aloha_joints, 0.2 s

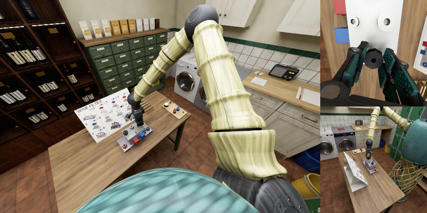R joints 122 17 32 113 111 38 -25, 653 -77 148, 0 0 -100, 100 8 0, 31. Torso joints 820. Base. Camera 125 -33 812, 66 -27 -70, -38 -92 0
[2.130, 0.290, 0.557, 1.971, 1.937, 0.663, -0.444, 0.28, 0.820, 0.000, 0.000, 0.000]

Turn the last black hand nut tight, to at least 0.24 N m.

[2.166, 0.229, 0.496, 1.968, 2.026, 0.601, -0.010, 0.19, 0.820, 0.000, 0.000, 0.000]
